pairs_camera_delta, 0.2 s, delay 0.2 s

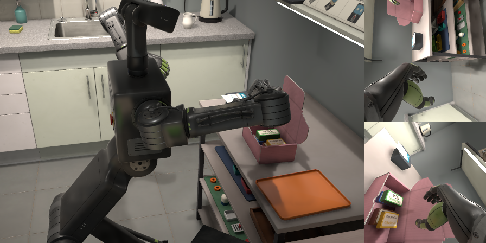R 362 -44 1534, 52 65 55, 11 -69 71, 58, tips 15 10 125, 21 83 125, 4 83 125, -13 84 122, -28 85 109. L -117 -245 2042, 32 42 85, -85 -27 45, 54, tips 15 -12 125, 21 -81 126, 5 -81 125, -12 -82 122, -28 -84 109. Base. Camera 897, 2 -87 -49

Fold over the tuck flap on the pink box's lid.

R: position x=+0 y=-80 z=-32 rotation rx=+12.4 ry=+12.2 rz=+17.1 grip=+1 thumb thumb_x=+0 thumb_y=+0 thumb_z=+0 index index_x=+0 index_y=+1 index_z=+0 middle middle_x=+0 middle_y=+0 middle_z=+0 ring ring_x=+0 ring_y=+0 ring_z=+0 little little_x=+0 little_y=+0 little_z=+0 | L: position x=+0 y=+0 z=+0 thumb thumb_x=+0 thumb_y=+0 thumb_z=+0 index index_x=+0 index_y=+0 index_z=+0 little little_x=+0 little_y=+0 little_z=+0 | base forward=+0 left=+0 turn_left=+0.0
